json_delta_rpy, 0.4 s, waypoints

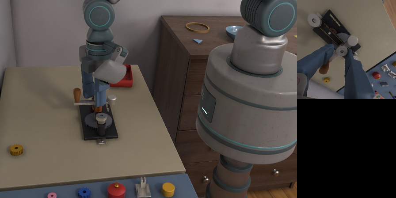R 505 112 95, -4 6 -100, -61 79 7, 36. Base. Camera 523 991 652, -15 -84 -52, -99 11 10

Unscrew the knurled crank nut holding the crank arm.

{"arm": {"position": {"x": 15.2, "y": -4.8, "z": -0.2}, "rotation": {"roll": -0.2, "pitch": 0.1, "yaw": -52.0}}, "base": {"forward": 0.3, "left": 0.0, "turn_left": 0.0}}
